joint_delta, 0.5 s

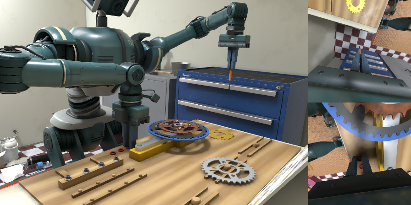R joints 87 46 -93 127 -96 87 -8, 345 -146 20, 0 0 -100, 100 -1 0, 16. L joints 144 62 -126 101 116 -99 125, 408 346 233, 0 0 -100, -100 -3 0, 4. Torso joints 317. Base. Camera 875 -647 321, -64 73 -23, 75 67 4

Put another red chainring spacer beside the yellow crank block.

R500500500500500500500511 L500500500500500500500496 B500500500
